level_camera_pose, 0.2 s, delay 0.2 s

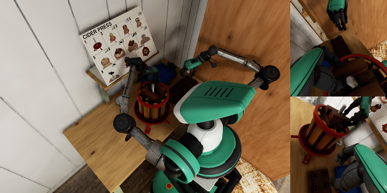R 270 872 825, -9 100 0, -98 -9 -15, 39, tips 15 19 125, 24 73 125, 6 74 126, -10 41 66, -22 39 60. L 48 845 742, 14 96 -23, -71 -6 -70, 27, tips 15 -25 124, 23 -67 125, 6 -68 125, -10 -43 56, -22 -42 51. Base. Camera 1168, -1 80 60, 100 1 0
R567718456491600500402491485039t500500500i500500500m500500500r500500500l500500500 L512711435514596477429494430027t500500500i500500500m500500500r500500500l500500500 B500500500

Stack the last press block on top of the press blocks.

R567718456491600500402491485040t500499500i500501501m500501500 L511714435516596478429496430012t502482495i499511497m500507497l501501500
